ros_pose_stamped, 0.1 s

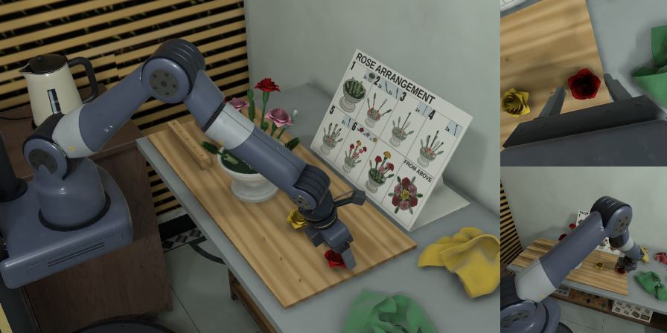R 524 -390 869, 34 0 -94, 1 -100 0, 76. Base. Camera -77 -1223 1841, 35 73 -58, 88 -47 -6
pose: {position: {x: 0.5237, y: -0.3896, z: 0.8685}, orientation: {x: -0.985, y: -0.005, z: -0.172, w: 0.000}}
gripper: {position: 0.0760}
base: {forward: 0.0000, left: 0.0000, turn_left: 0.000}

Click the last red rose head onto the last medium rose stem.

pose: {position: {x: 0.5236, y: -0.3897, z: 0.8544}, orientation: {x: -0.985, y: -0.005, z: -0.175, w: -0.001}}
base: {forward: 0.0001, left: 0.0000, turn_left: 0.000}
